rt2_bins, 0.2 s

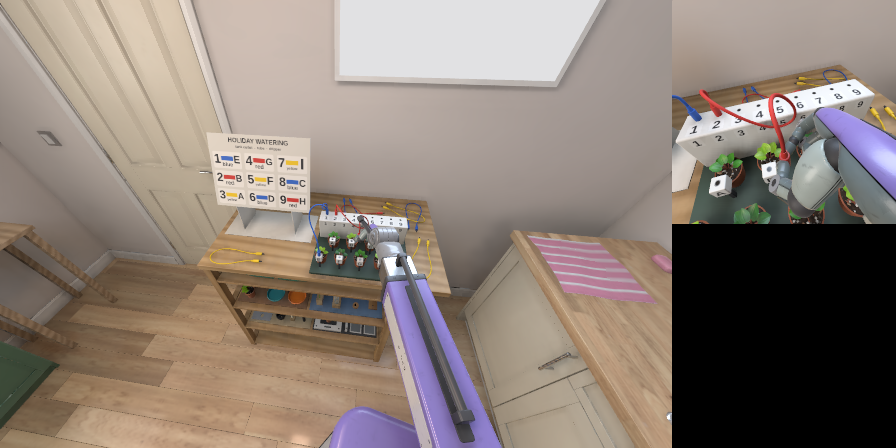R 664 315 1031, 11 66 -74, 94 -32 -15, 0, tips 18 36 104, 20 58 104, 7 32 70, -8 29 65, -17 31 57. Base. Head 18 43. Camera 35 198 1686, 70 23 -68, 31 -95 0

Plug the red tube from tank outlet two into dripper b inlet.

0 132 139 121 125 127 128 255 128 128 128 128 128 128 128 128 128 128 128 128 128 128 128 128 128 128 128 128
